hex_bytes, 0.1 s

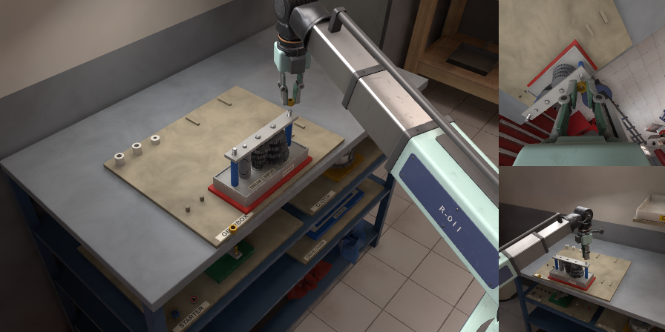R 103 630 961, 3 100 4, 98 -3 20, 16. Base. Camera 826, 1 66 75, 100 -1 0

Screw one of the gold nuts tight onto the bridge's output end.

806803824800800800EB9800800800
